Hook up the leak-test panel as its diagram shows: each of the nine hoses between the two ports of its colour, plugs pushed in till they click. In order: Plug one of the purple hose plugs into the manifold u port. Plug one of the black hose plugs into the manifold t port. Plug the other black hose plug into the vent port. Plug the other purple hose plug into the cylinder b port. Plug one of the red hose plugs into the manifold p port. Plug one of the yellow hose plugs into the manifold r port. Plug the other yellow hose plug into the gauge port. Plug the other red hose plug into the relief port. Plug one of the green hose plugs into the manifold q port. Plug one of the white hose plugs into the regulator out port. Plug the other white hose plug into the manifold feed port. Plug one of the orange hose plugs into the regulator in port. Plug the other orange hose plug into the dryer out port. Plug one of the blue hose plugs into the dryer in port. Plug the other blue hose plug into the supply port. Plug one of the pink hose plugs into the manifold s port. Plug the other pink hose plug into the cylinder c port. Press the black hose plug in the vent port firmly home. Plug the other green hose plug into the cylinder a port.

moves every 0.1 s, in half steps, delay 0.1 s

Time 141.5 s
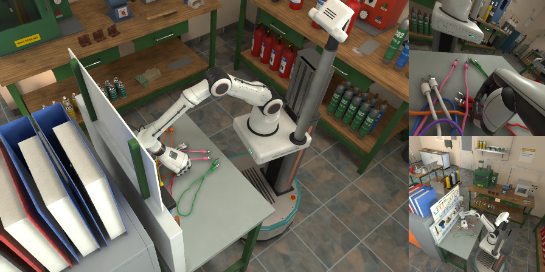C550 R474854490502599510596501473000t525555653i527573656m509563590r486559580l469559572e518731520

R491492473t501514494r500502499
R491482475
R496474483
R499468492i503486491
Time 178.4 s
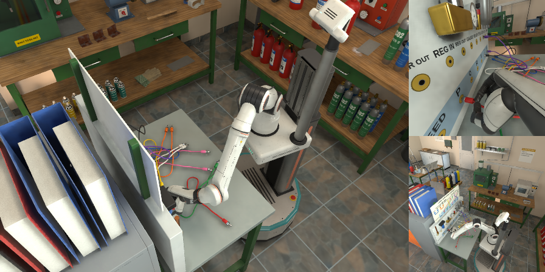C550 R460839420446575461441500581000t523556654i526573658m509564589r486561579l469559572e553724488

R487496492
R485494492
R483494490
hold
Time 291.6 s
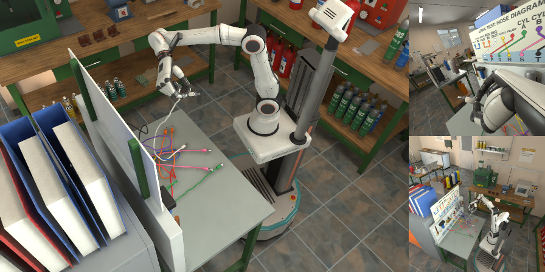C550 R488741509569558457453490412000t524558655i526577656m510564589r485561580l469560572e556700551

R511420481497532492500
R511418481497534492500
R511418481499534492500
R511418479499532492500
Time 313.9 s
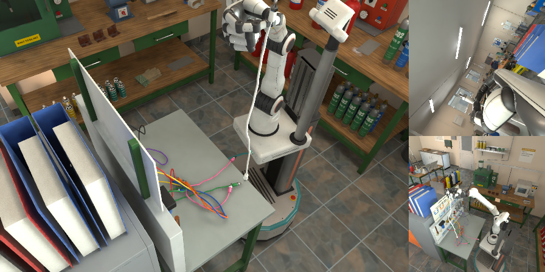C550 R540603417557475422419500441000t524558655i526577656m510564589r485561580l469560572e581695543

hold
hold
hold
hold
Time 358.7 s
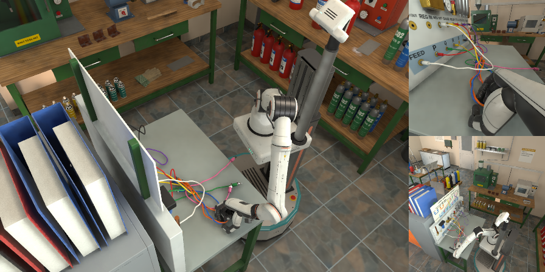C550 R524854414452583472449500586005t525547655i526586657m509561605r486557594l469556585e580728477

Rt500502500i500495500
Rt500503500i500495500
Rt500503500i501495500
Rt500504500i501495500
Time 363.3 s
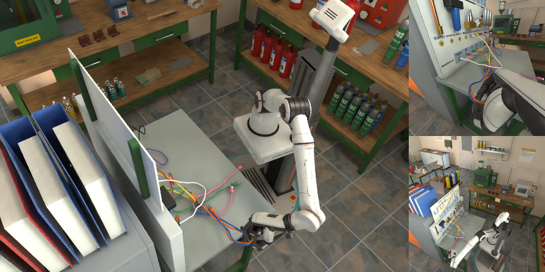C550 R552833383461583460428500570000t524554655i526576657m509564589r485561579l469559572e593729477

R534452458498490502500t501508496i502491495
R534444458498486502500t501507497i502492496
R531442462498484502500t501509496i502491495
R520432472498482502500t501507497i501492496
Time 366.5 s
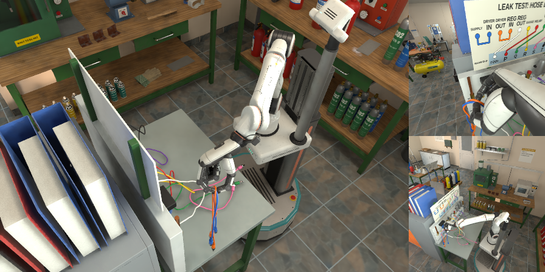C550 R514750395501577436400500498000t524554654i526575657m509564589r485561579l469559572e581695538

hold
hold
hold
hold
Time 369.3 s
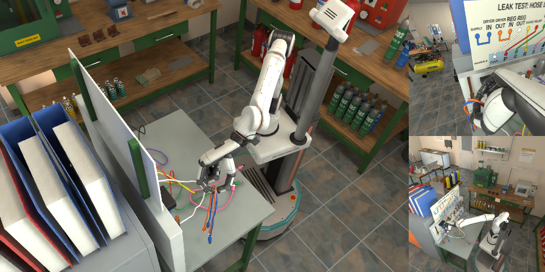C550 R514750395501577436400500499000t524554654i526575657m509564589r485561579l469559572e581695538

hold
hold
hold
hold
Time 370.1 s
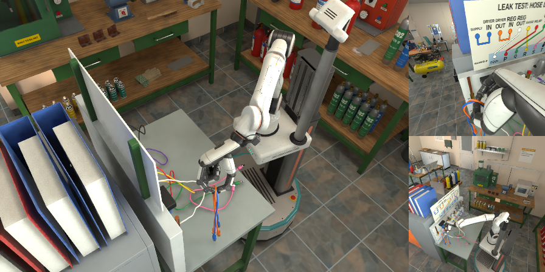C550 R514750395501577436400500499000t524554654i526575657m509564589r485561579l469559572e581695538

hold
hold
hold
hold
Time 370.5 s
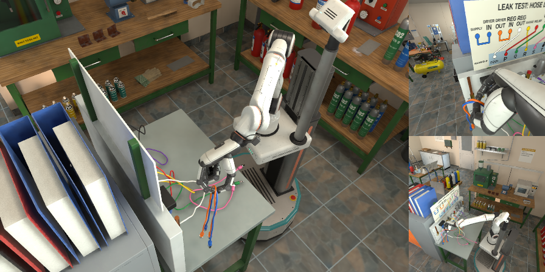C550 R514750395501577436400500499000t524554654i526575657m509564589r485561579l469559572e581695538

hold
hold
hold
hold
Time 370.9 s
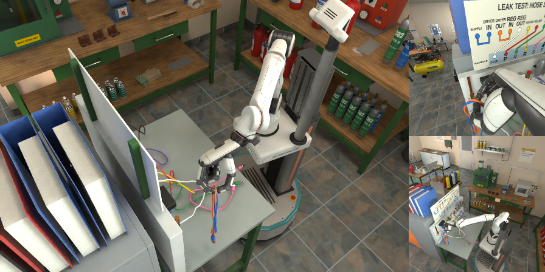C550 R514750395501577436400500499000t524554654i526575657m509564589r485561579l469559572e581695538

hold
hold
hold
hold
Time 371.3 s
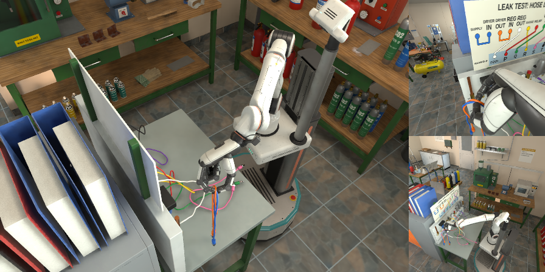C550 R514750395501577436400500499000t524554654i526575657m509564589r485561579l469559572e581695538

hold
hold
hold
hold
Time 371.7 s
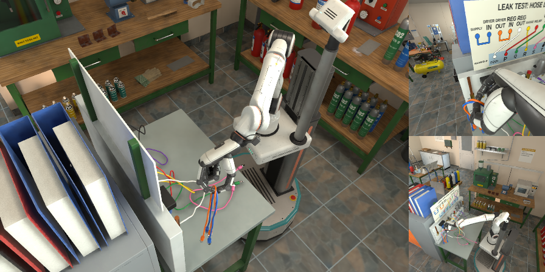C550 R514750395501577436400500499000t524554654i526575657m509564589r485561579l469559572e581695538

hold
hold
hold
hold
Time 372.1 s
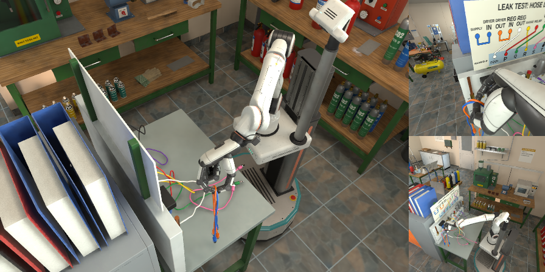C550 R514750395501577436400500499000t524554654i526575657m509564589r485561579l469559572e581695538

hold
hold
hold
hold
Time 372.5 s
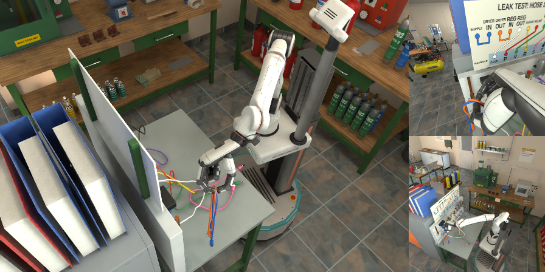C550 R514750395501577436400500499000t524554654i526575657m509564589r485561579l469559572e581695538

hold
hold
hold
hold
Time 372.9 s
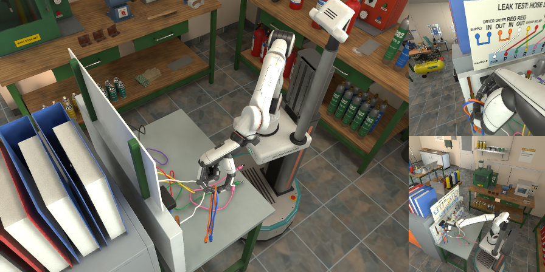C550 R514750395501577436400500499000t524554654i526575657m509564589r485561579l469559572e581695538

hold
hold
hold
hold
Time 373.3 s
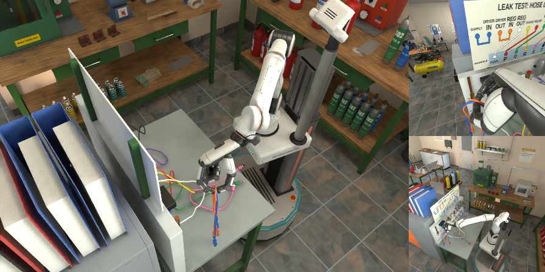C550 R514750395501577436400500499000t524554654i526575657m509564589r485561579l469559572e581695538

hold
hold
hold
hold
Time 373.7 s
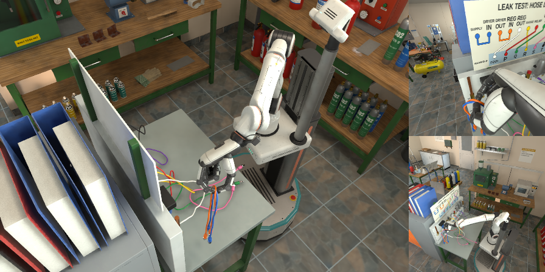C550 R514750395501577436400500499000t524554654i526575657m509564589r485561579l469559572e581695538

hold
hold
hold
hold
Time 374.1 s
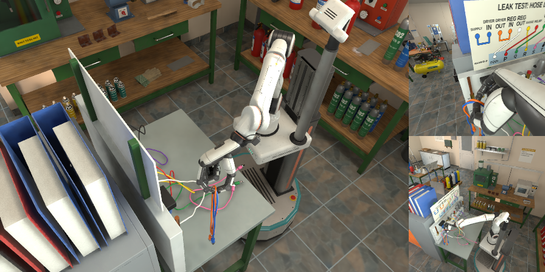C550 R514750395501577436400500499000t524554654i526575657m509564589r485561579l469559572e581695538

hold
hold
hold
hold
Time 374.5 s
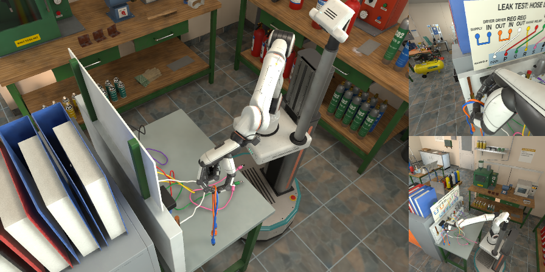C550 R514750395501577436400500499000t524554654i526575657m509564589r485561579l469559572e581695538

hold
hold
hold
hold
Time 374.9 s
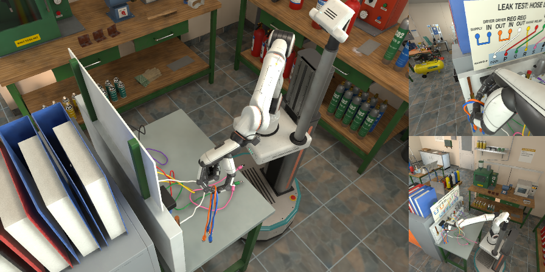C550 R514750395501577436400500499000t524554654i526575657m509564589r485561579l469559572e581695538

hold
hold
hold
hold
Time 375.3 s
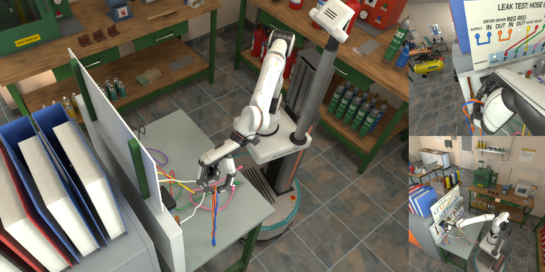C550 R514750395501577436400500499000t524554654i526575657m509564589r485561579l469559572e581695538

hold
hold
hold
hold
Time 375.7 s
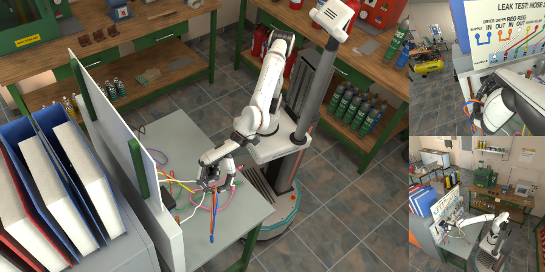C550 R514750395501577436400500499000t524554654i526575657m509564589r485561579l469559572e581695538

hold
hold
hold
hold
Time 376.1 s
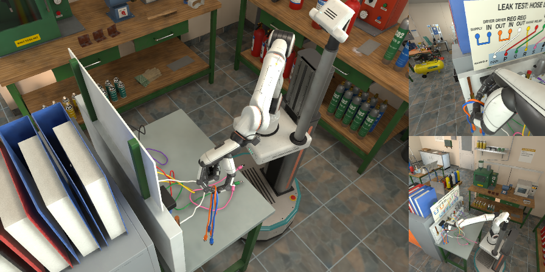C550 R514750395501577436400500499000t524554654i526575657m509564589r485561579l469559572e581695538

hold
hold
hold
hold
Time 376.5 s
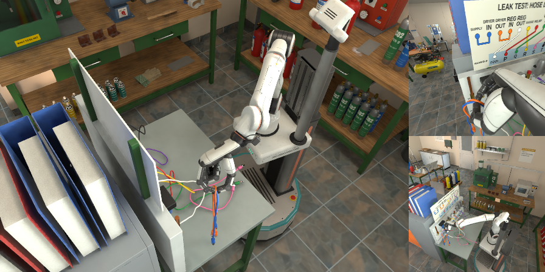C550 R514750395501577436400500499000t524554654i526575657m509564589r485561579l469559572e581695538

hold
hold
hold
hold
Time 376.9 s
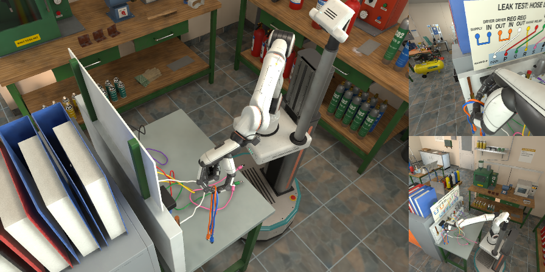C550 R514750395501577436400500499000t524554654i526575657m509564589r485561579l469559572e581695538

hold
hold
hold
hold
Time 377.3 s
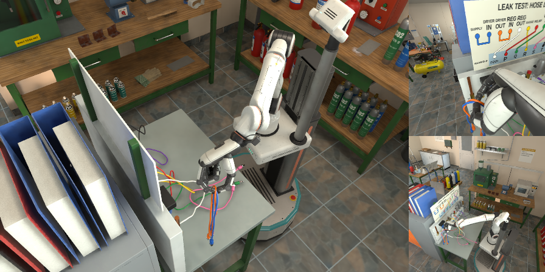C550 R514750395501577436400500499000t524554654i526575657m509564589r485561579l469559572e581695538

hold
hold
hold
hold
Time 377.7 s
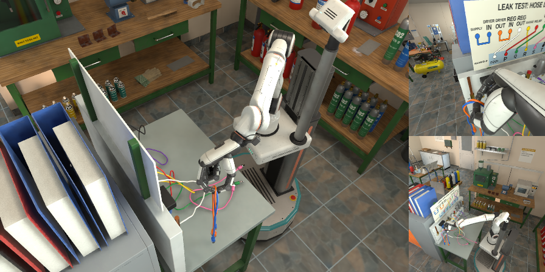C550 R514750395501577436400500499000t524554654i526575657m509564589r485561579l469559572e581695538

hold
R489502521
R477506537
R472508545
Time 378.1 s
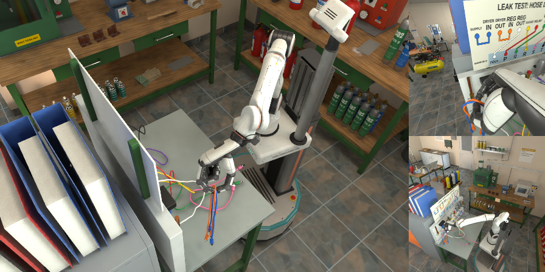C550 R513751396501577436400500499000t524554654i526575657m509564589r485561579l469559572e582695539

R472510545
R472512545
R472514543
R484522528
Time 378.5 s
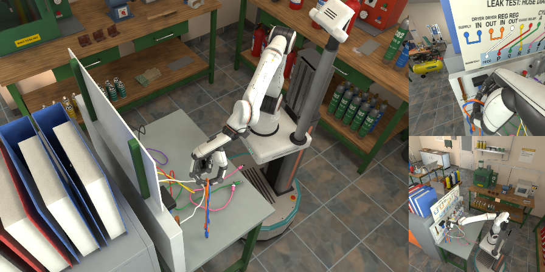C550 R506753405501576436400500498000t524554654i526575657m509564589r485561579l469559572e583695544

R499532508
R506536497
R511536491
R511534489
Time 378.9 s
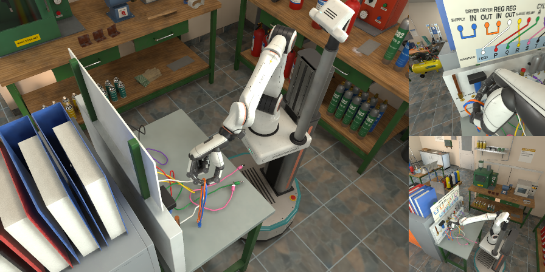C550 R505760408501577436400500498000t524554654i526575657m509564589r485561579l469559572e583695544

R511536489
R511538491
R511538491
R511542493
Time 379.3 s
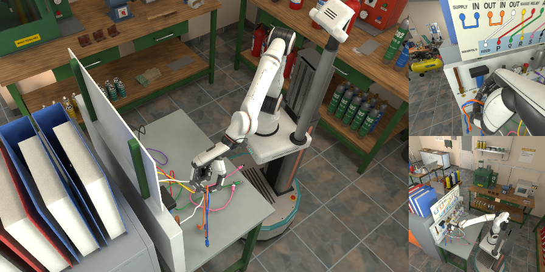C550 R507769405501577436400500498000t524554654i526575657m509564589r485561579l469559572e582695541

R511544493
R511544491
R513546494t501511495i502489494
R516550500t501506498i502493497
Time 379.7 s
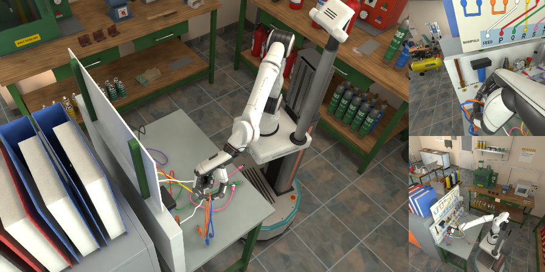C550 R510778402501577436400500498000t524554654i526575657m509564589r485561579l469559572e580695537

R525552507
R538554521502500500500
R548552534504502501500
R555550541506502499500i500492496
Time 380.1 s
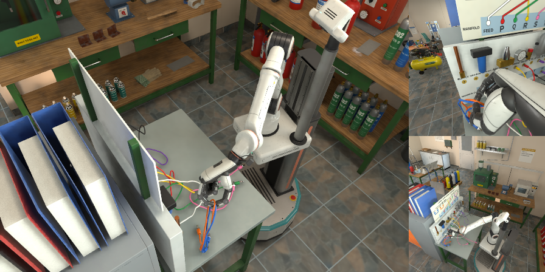C550 R516790404501577436400500498000t525554655i528575657m509564589r485561579l469559572e580696535

R559550544510502499500t500508496i500491495
R557548546512500500500t501509495i501490494
R557550546514500498500t501511495i502489494
R555550543514502498500t502512494i503488493
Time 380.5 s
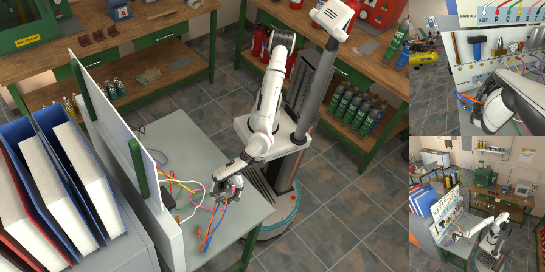C550 R528802413499581441400499500000t524554654i526575657m509564589r485561579l469559572e582695539

R553552541514502498500t502514494i503486492
R551554541514502498500t502515493i503485491
R549554539514500498500
R545556538514500498500
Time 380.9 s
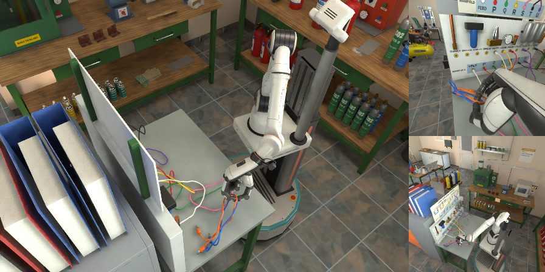C550 R540813423498586449400499502000t525554654i527575657m509564589r485561579l469559572e583695539

R545558538514502498500
R542558534512502498500
R540558531512500498500
R538560531512500498500
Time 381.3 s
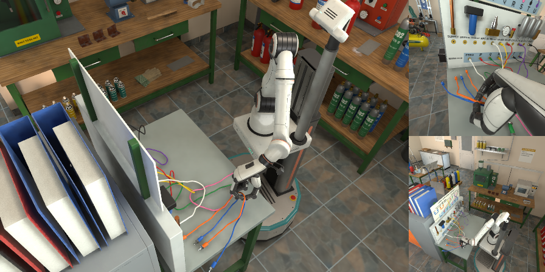C550 R550826431498590457400499503000t524554654i526575657m509564589r485561579l469559572e584696534

R536558531510500497500t502513494i503487493
R535558529506500499500t502512495i503488494
R529556524t501510495i502489494
R518548516t500507497i498493496
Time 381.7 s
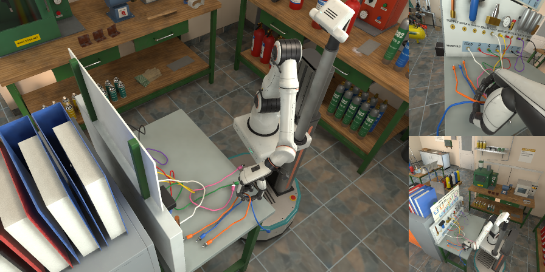C550 R558840438498593464400499504000t526554654i530575657m509564589r485561579l469559572e587698525

R509542509t500508496i498491495
R503536504t501510495i500490494
R501530504t501512495i501488493
R499518504t502513494i503487493
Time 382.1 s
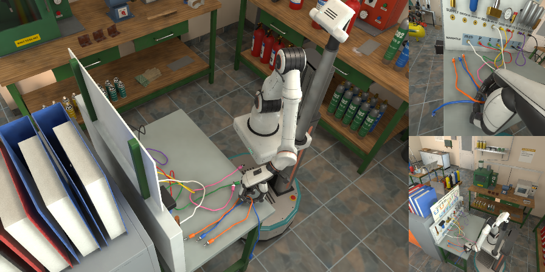C550 R561850440498593464400499504000t524554654i527575657m509564589r485561579l469559572e589701515

Rt502514494i503486492
Rt502515493i502485491
Rt500513494i498487492
Rt500509496i499491495
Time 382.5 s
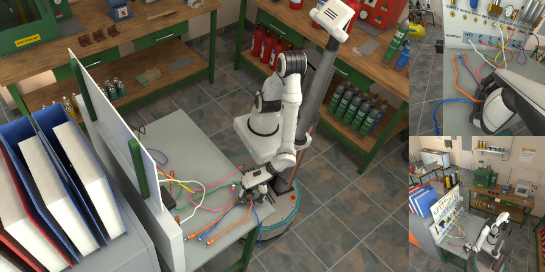C550 R561852440498593464400500503000t525554654i529575657m509564589r485561579l469559572e589702513

Rt500506497i500493496
Rt500500499i500501498m500500503r500499502l501499502
Rt499488501i498515500m500499506r500497509l501498504
Rt499480501i497524500m500496512r500497507l501497510
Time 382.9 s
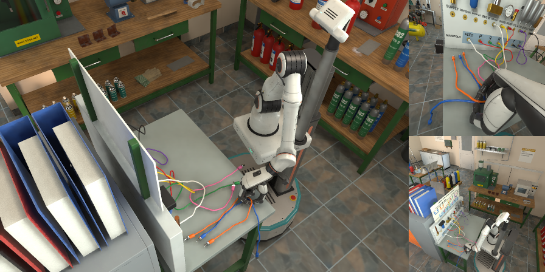C550 R561852440498593464400500503000t524553654i526576657m509564589r485561580l469559572e589701513

Rt500480502i497523500m499498512r500498510l501498506
Rm499500510r500499507
Rt500497499i499504499r500498504l500500502
Rt500500499r500500502
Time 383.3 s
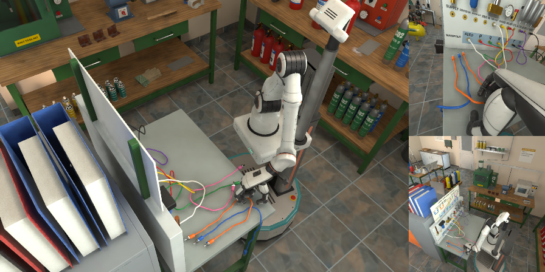C550 R561852440498593464400500504028t523532656i523601656m509561603r486557591l470556580e589702513

Ri500499500r500500501l500500502
Rl501500502
Rl501500502
R500496502
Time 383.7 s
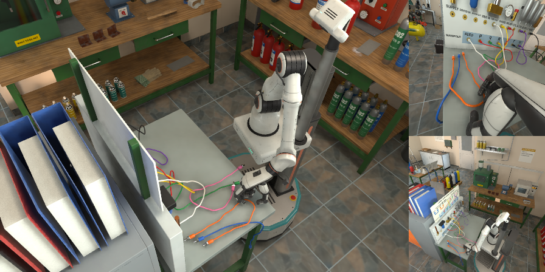C550 R561852440498593464400500504028t523532655i523601656m508562605r486557594l469556583e589701513

R500490502
R498480502
R498472500
R498466500
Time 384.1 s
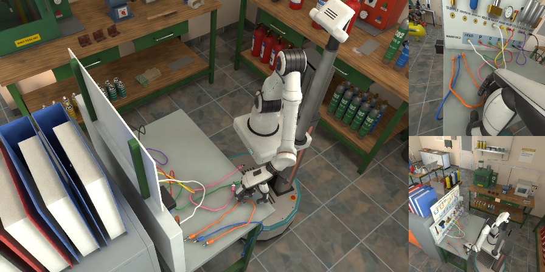C550 R561850440498593464400500504028t523532655i523601656m508562605r486557594l470556584e589701515

R496460499
R493452495
R489446489
R486440484
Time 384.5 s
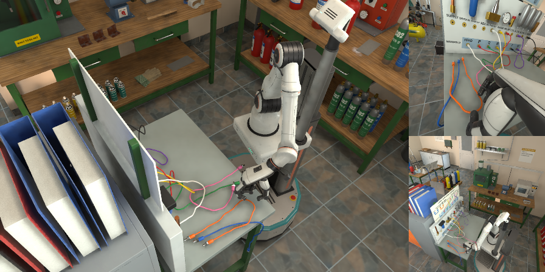C550 R560841440498593464400500503028t523532655i523601656m508562605r486557594l470556584e587698524

R484440484
R486452486
R489466489
R493480493
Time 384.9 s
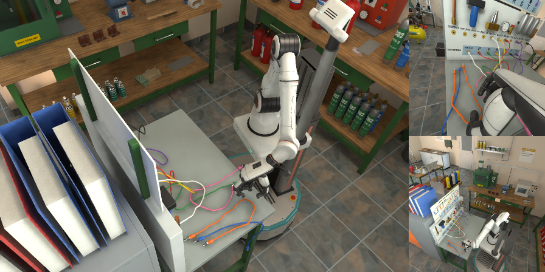C550 R557829436499593464400500503028t523532655i523601656m508562605r486557594l470556584e585696534

R498492500500500500500
hold
hold
hold
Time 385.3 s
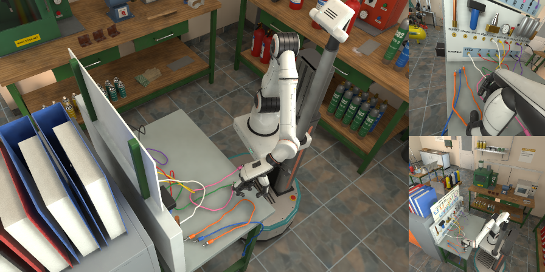C550 R557827435499593464400500503028t523532655i523601656m508562605r486557594l470556584e585696535

hold
hold
hold
hold
